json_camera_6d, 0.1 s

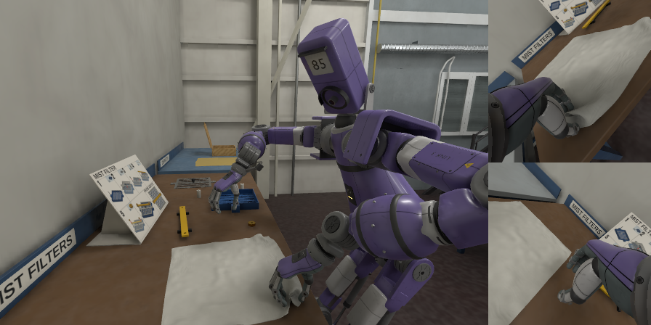R -66 170 907, 0 98 20, -89 9 -45, 48, tips 15 15 124, 21 78 125, 4 78 125, -13 79 122. L 121 336 617, 0 98 19, 98 4 -20, 30, tips 15 -25 124, 21 -68 125, 4 -71 125, -12 -65 122. Base. Camera 465, 0 -98 -19
{"right": {"position": [-0.066, 0.170, 0.907], "rotation": [0.460, 0.173, -0.871, -0.888, 0.093, -0.450], "gripper": 0.048, "thumb": [0.015, 0.015, 0.124], "index": [0.021, 0.078, 0.125], "middle": [0.004, 0.078, 0.125], "ring": [-0.013, 0.079, 0.122]}, "left": {"position": [0.121, 0.336, 0.617], "rotation": [0.206, -0.189, 0.960, 0.979, 0.038, -0.202], "gripper": 0.030, "thumb": [0.015, -0.025, 0.124], "index": [0.021, -0.068, 0.125], "middle": [0.004, -0.071, 0.125], "ring": [-0.012, -0.065, 0.122]}, "base": [0.000, 0.000, 0.000]}

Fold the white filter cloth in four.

{"right": {"position": [-0.066, 0.170, 0.907], "rotation": [0.460, 0.173, -0.871, -0.888, 0.093, -0.450], "gripper": 0.048, "thumb": [0.015, 0.015, 0.124], "index": [0.021, 0.078, 0.125], "middle": [0.004, 0.078, 0.125], "ring": [-0.013, 0.078, 0.122]}, "left": {"position": [0.123, 0.336, 0.617], "rotation": [0.206, -0.189, 0.960, 0.979, 0.037, -0.202], "gripper": 0.030, "thumb": [0.015, -0.025, 0.124], "index": [0.021, -0.068, 0.124], "middle": [0.004, -0.071, 0.125], "ring": [-0.012, -0.065, 0.122]}, "base": [0.000, 0.000, 0.000]}
